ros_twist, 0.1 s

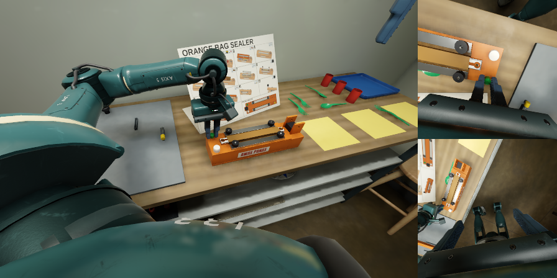R 411 -65 384, 0 0 -100, 0 -100 0, 110. L 401 243 82, 0 0 -100, -76 65 0, 15. Base. Head 34 46. Camera 96 46 431, 57 39 -72, 57 -82 0

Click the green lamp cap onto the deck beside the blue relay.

right_twist: {linear: {x: 0.000, y: 0.000, z: 0.000}, angular: {x: 0.00, y: 0.00, z: 0.00}}
right_gripper: {position: 0.110}
left_twist: {linear: {x: 0.000, y: 0.001, z: -0.022}, angular: {x: 0.00, y: 0.00, z: 0.00}}
left_gripper: {position: 0.000}
cmd_vel: {linear: {x: 0.000, y: 0.000}, angular: {z: 0.00}}
head: {pan: 0.00, tilt: 0.00}
